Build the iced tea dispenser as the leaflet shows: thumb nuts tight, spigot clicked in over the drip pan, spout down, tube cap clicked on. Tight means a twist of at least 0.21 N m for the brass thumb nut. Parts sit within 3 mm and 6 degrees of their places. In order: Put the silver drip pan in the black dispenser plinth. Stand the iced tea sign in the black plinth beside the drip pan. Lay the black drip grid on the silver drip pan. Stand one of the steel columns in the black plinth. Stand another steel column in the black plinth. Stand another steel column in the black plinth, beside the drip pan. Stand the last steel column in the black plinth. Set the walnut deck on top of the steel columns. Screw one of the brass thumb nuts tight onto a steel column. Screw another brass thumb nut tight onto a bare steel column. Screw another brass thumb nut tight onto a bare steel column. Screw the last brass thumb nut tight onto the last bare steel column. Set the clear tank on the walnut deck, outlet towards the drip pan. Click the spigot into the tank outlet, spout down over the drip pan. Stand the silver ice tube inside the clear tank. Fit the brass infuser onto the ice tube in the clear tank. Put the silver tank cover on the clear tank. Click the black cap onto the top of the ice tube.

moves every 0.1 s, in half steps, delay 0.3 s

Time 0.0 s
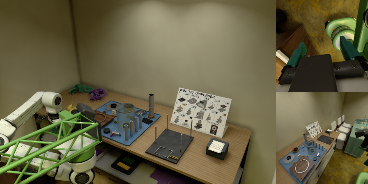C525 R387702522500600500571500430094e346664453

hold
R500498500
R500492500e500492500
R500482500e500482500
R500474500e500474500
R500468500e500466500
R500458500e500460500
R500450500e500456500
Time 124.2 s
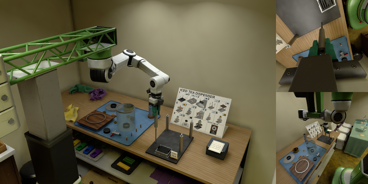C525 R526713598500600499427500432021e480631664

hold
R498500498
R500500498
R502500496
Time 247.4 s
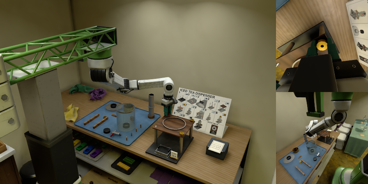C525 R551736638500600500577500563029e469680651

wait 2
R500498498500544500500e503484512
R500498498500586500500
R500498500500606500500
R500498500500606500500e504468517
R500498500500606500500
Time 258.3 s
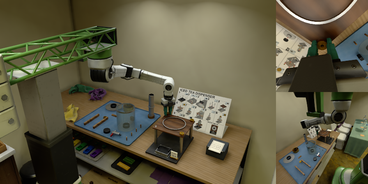C525 R551736638500600500401500485027e475655661

R500498500498606500500
R500498500498606500500e504486502
R500498500500604500500
R500498500500594500500
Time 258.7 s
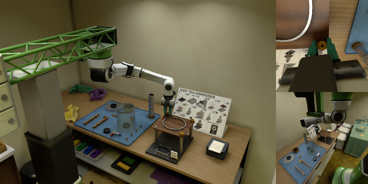C525 R551736638500600500413500549027e476652662

R500498500500578500500e502490502
R500498500500546500500
R500498500500518500500
hold
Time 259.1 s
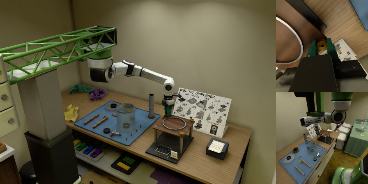C525 R551736638500600500468500595027e477650662

hold
R500498500500500500510
R500498500500500500509
hold
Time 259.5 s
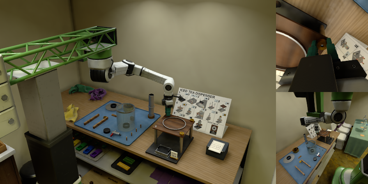C525 R551736638500600500489500599027e477649662

hold
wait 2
R498500500500492500500
R498500500500454500500
R500500498500414500500e496508500
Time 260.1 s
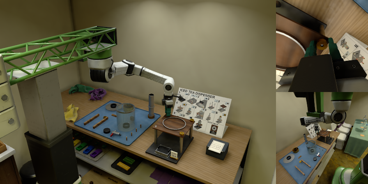C525 R551736638500600500489500599036e477649662

R500500498500394500500
R500500500500390500500e494510499
R500500500500388500500
R500498500500388500500
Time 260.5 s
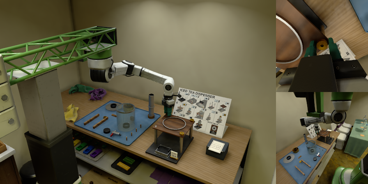C525 R551736638500600500450500587036e477650662

R500500500500388500500e496514498
R498500500500388500500
R500500500500388500500
R500500500500388500500e494516497
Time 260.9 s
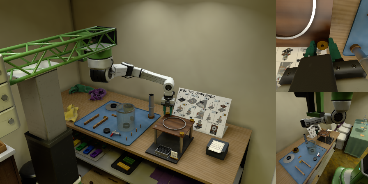C525 R551736638500600500403500524036e475653661

R500498498500388500500
R500498498500388500500
R500500498500388500500e495516495
R498500500500388502500
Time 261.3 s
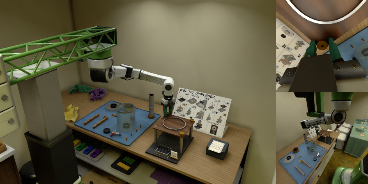C525 R551736639500600500415500447036e474657661

R500498500500388502500
R500500500500388500500e493524493
R500500500500388500500
R498500500500388500500
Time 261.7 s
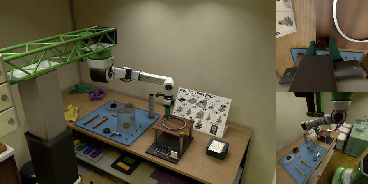C525 R551736638500600500480500402036e473660660

R500500500500388500500e493522491
R500500500500388500500
R500498500500388500500
R500500498500390500500e495526487
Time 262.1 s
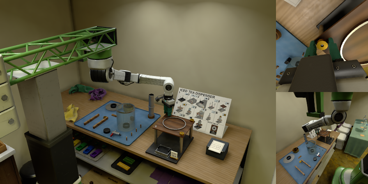C525 R551736638500600500565500424036e471667658

R500500500500402500500
R500500500500420500500
R500500500500452500500
R500498498500482500500
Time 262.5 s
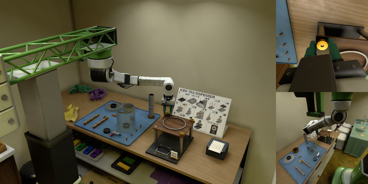C525 R551736638500600500598500482036e470671656

hold
R500500500500500500464
R500500500
hold
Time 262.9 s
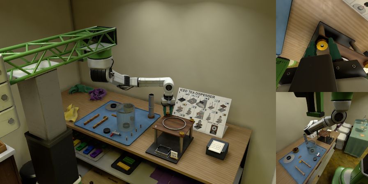C525 R551736638500600500599500512036e470674654

hold
hold
hold
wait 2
R500498500500544500500e505484509
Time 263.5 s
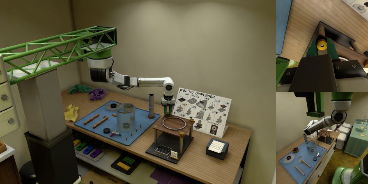C525 R551736638500600500599500512027e470674654

R500498500500590500500
R500498500500610500500e506468517
R500498500500612500500
R500498500500612500500
R500498500500612500500e507470511
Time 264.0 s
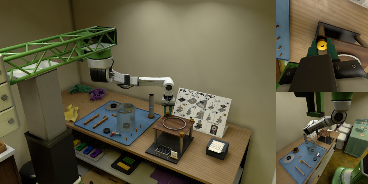C525 R551736638500600500598500481027e470672655

R500498500500612500500
R500498500500612500500
R500498500500612498500e505474511
R500498500500612498500
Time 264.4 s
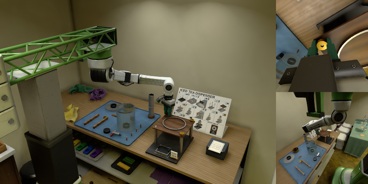C525 R551736638500600500555500416027e472666658

R500498500500612500500
R500498500500612500500e507480505
R500498500500612498500
R500498500500612498500e505476507
